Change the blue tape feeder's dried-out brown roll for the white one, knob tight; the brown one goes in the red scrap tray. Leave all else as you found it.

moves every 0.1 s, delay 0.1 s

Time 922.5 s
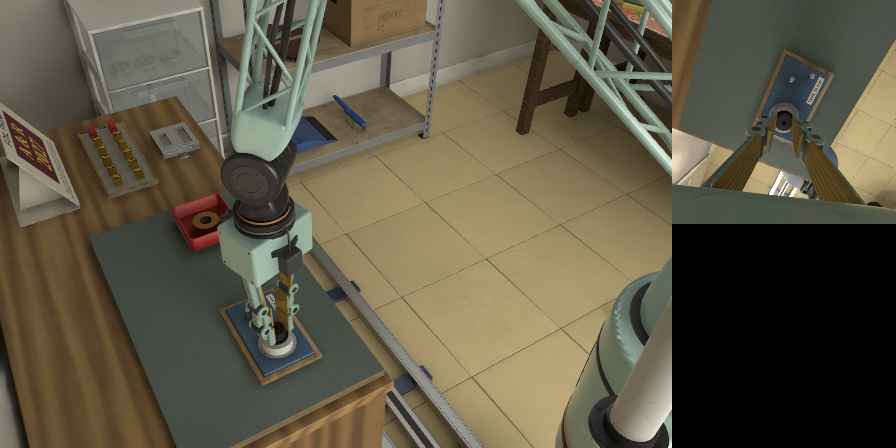C542 R473709421500600500574500567029e510513412

R500501500500539500500
R500501500500540500500
R500501500500540500500
R500501500500539500500
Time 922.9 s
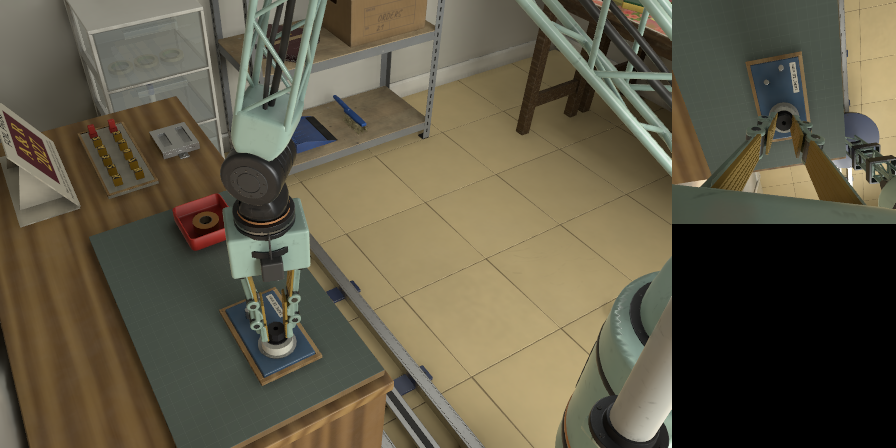C542 R473709421500600500599500513029e510513412

R500501500500539500500
R500501500500539500500
R500501500500539500500
R500501500500539500500
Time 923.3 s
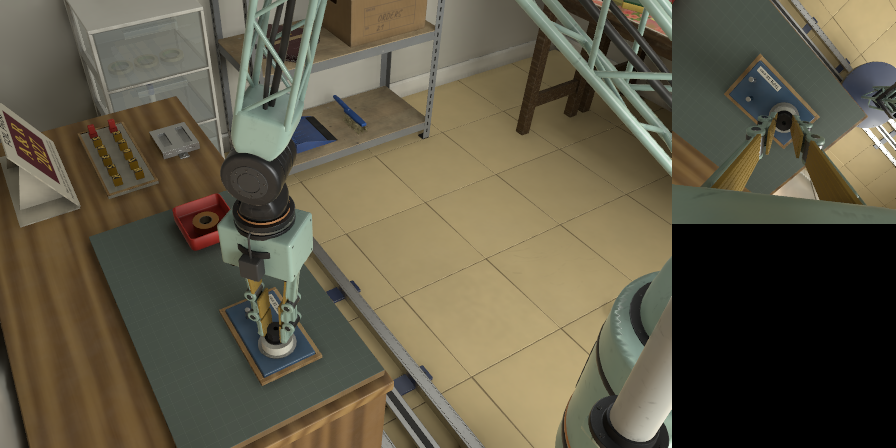C542 R473709421500600500589500455029e510513412

R500501500500539500500
R500501500500540500500
R500501500500540500500
R500501500500535500500
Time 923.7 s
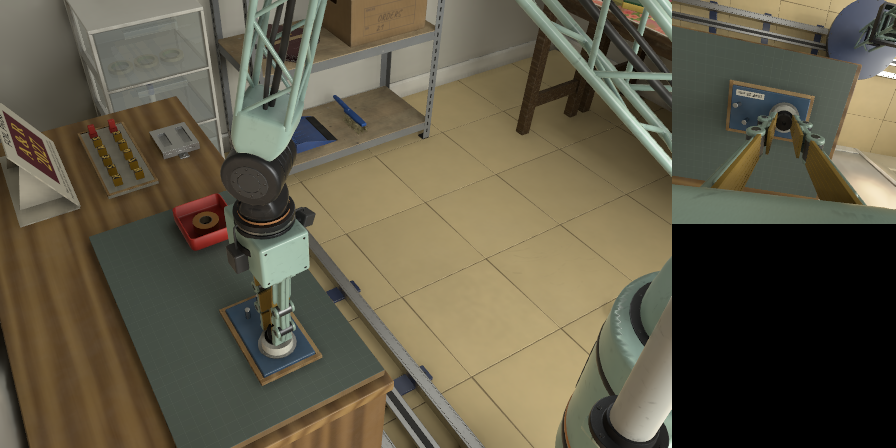C542 R473709421500600500547500412029e510513412

R500501500500521500500
hold
hold
R500501500500499500510
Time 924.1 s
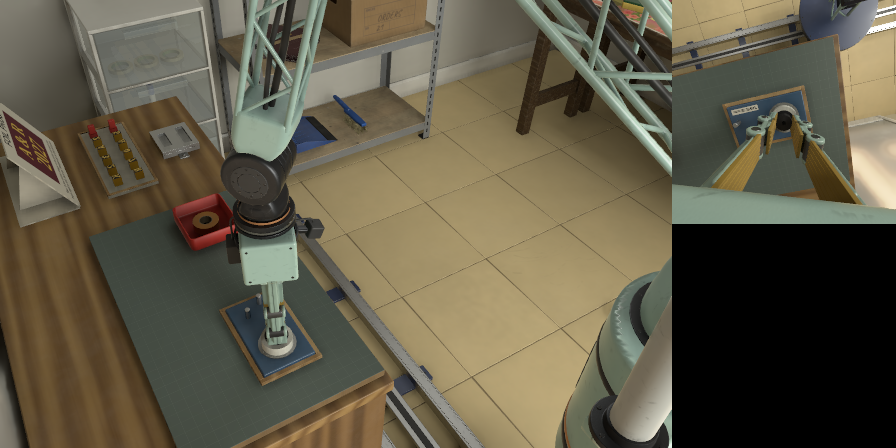C542 R473709421500600500515500401029e510513412

hold
hold
hold
hold
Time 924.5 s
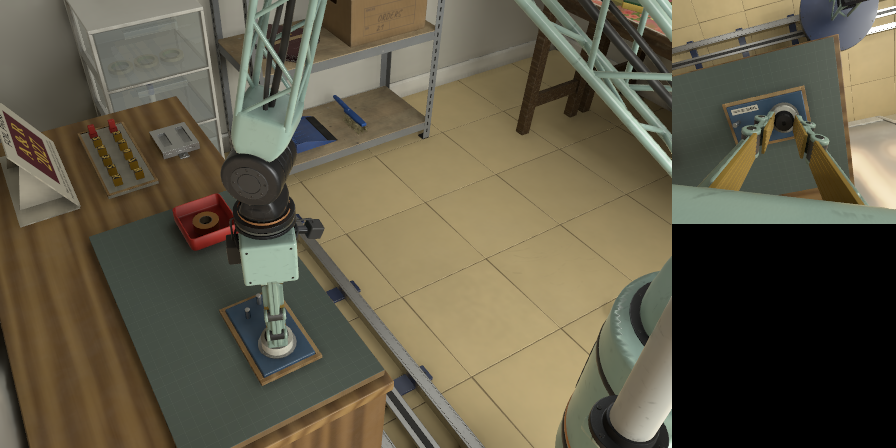C542 R473709421500600500516500401039e509513412

R500499500500490500500
R499499500500473500500
R500500500500463500500
R500500500500460500500
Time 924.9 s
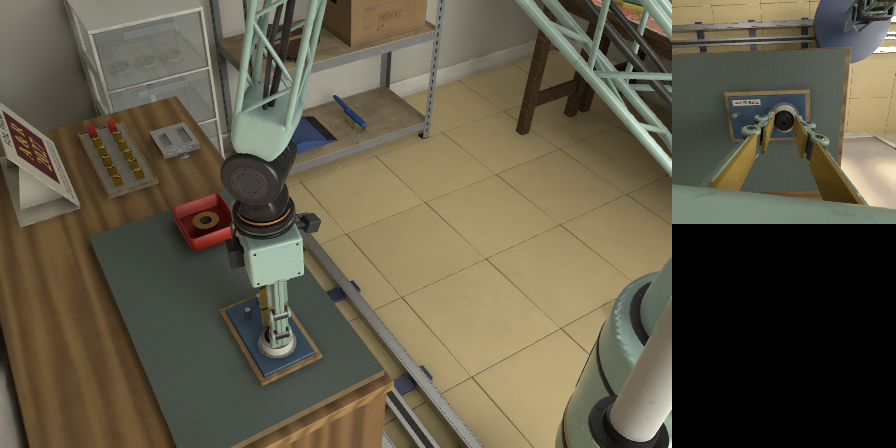C542 R473709421500600500541500409039e510513412

R500500500500461500500
R500500500500461500500
R500500500500461500500
R500500500500461500500
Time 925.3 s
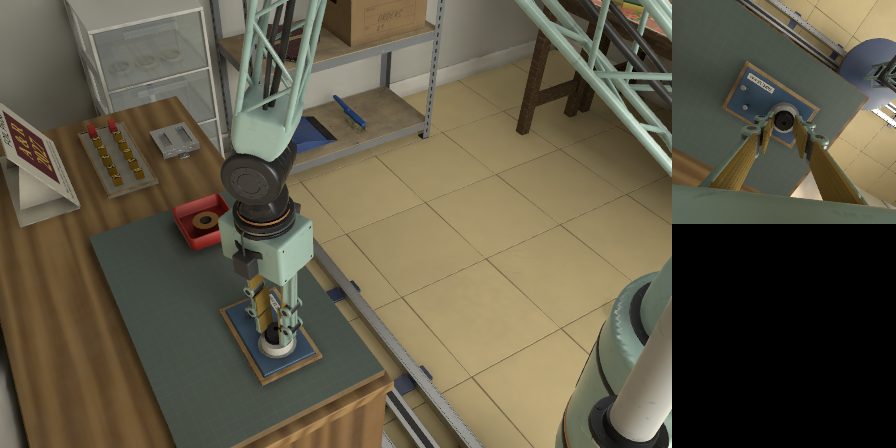C542 R473709421500600500586500448039e510513412

R500500500500460500500
R500500500500460500500
R500500500500461500500
R500500500500461500500
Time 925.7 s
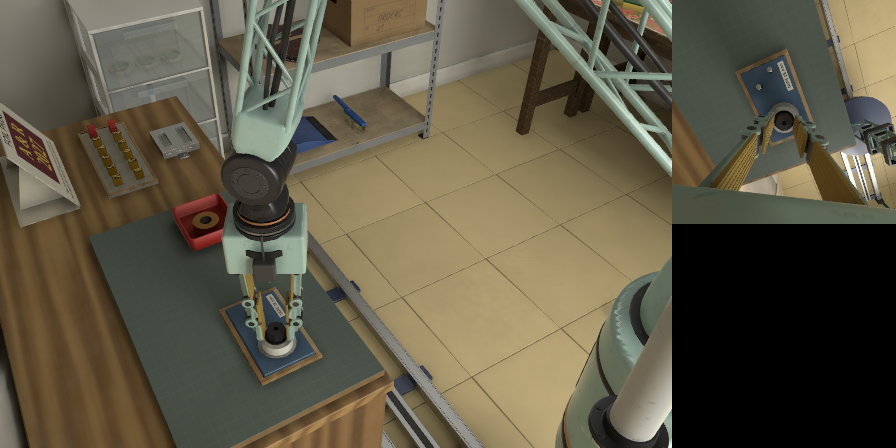C542 R473709421500600500600500507039e510513412

R500500500500461500500
R500500500500461500500
R500500500500461500500
R500500500500461500500
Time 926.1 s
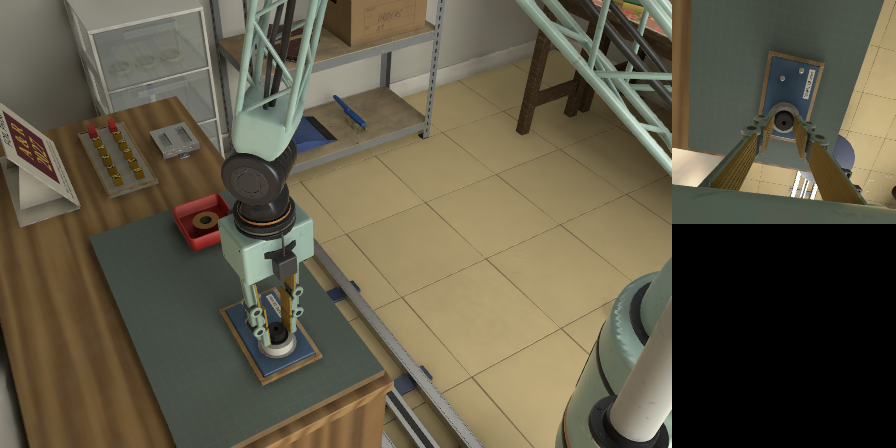C542 R473709421500600500579500562039e510513412

R500500500500461500500
R500500500500461500500
R500500500500461500500
R500500500500461500500
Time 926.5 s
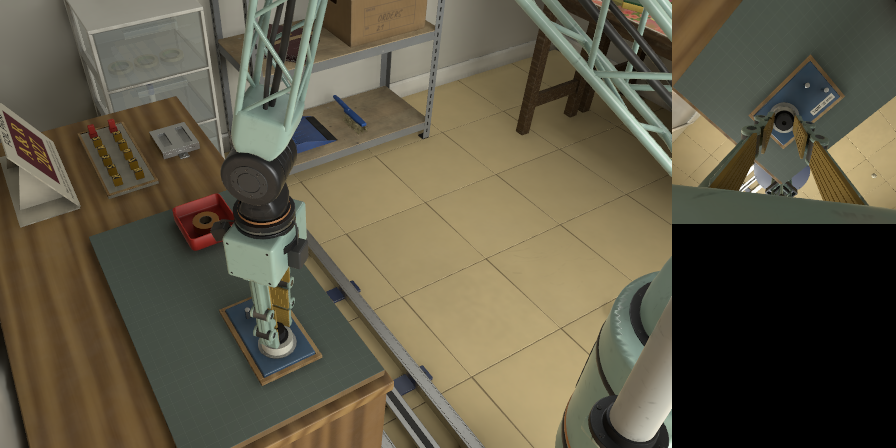C542 R473709421500600500530500595039e510513412

R500500500500460500500
R500500500500460500500
R500500500500461500500
R500500500500461500500
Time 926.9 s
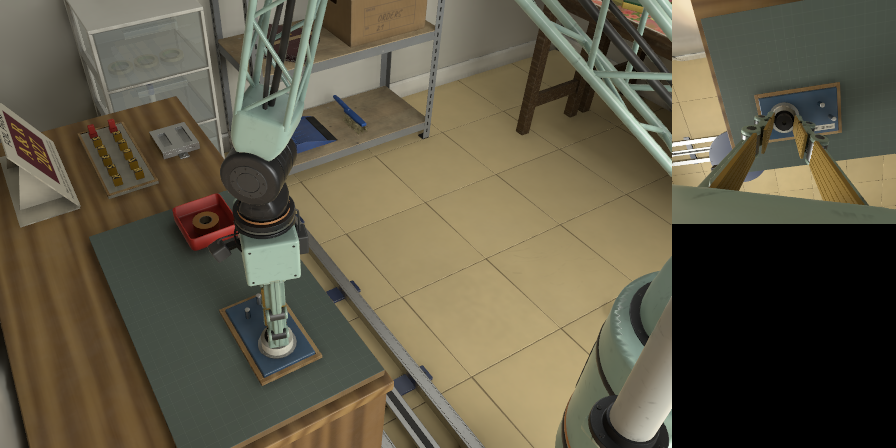C542 R473709421500600500470500595039e510513413

R500500500500461500500
R500500500500461500500
R500500500500461500500
R500500500500461500500
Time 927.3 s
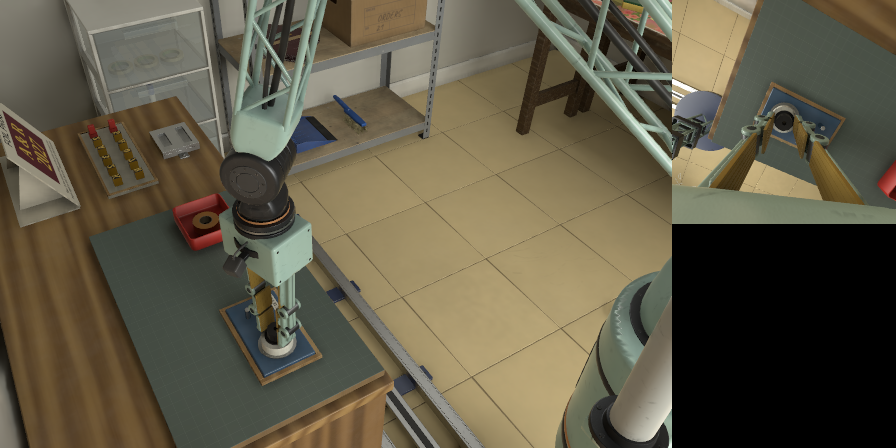C542 R473709421500600500421501561039e510513413

R500500500500461501500
R500500500500461501500
R500500501500461500500
R500500500500461500500
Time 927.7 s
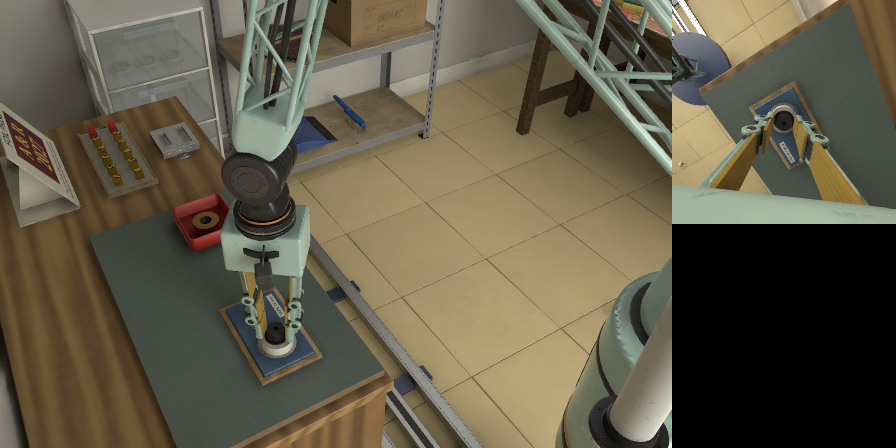C542 R473709421500600500400500506039e510513413

R500500500500461500500
R500500500500460500500
R499500500500461500500
R500500500500461500500
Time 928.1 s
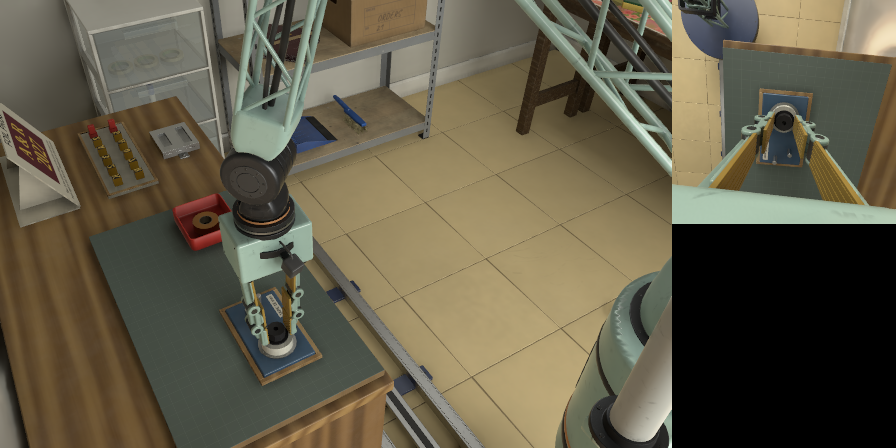C542 R473709421500600500415500448039e510513413

R500500500500466500500
R500500500500481500500
hold
hold
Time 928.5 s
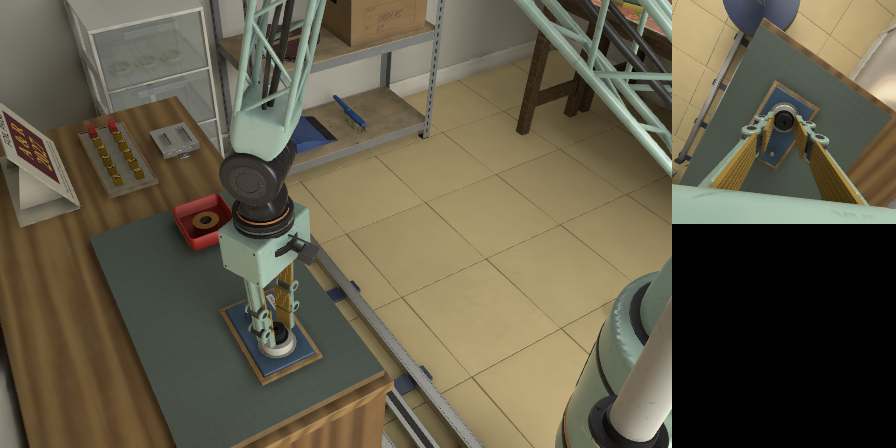C542 R473709421500600500442500419039e509513412

R500500500500501500461
hold
hold
hold
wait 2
